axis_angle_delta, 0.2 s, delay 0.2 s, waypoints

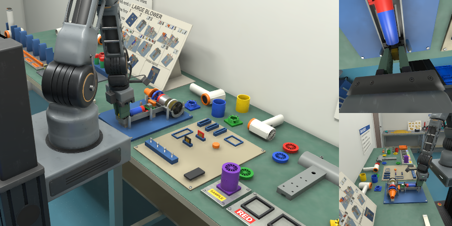R 343 129 59, 11 -1 -99, -11 -99 -1, 18. Base. Camera -519 -899 787, 64 60 -48, 70 -72 4

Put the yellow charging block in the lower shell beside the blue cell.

position: 0.3 0.0 -0.5; rotation: 0.14 0.99 -0.01 6.3; gripper: 0.0
